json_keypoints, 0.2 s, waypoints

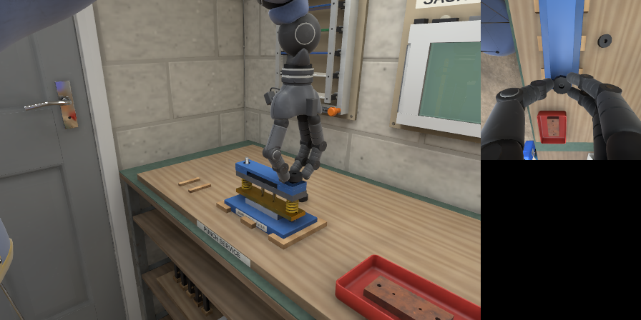R 746 1 925, -1 0 -100, 96 28 -1, 23, tips 0 -24 177, 15 19 178, -15 23 178. Camera 450 -556 1170, 29 90 -34, 95 -32 -2
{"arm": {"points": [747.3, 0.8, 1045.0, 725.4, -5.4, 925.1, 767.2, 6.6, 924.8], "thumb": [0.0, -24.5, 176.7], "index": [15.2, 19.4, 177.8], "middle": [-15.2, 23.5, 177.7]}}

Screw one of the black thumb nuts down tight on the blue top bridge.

{"arm": {"points": [748.0, 0.9, 1045.1, 732.9, -2.9, 925.2, 760.4, 5.3, 924.9], "thumb": [0.0, -15.5, 173.7], "index": [15.2, 15.4, 175.8], "middle": [-15.2, 17.5, 175.7]}}
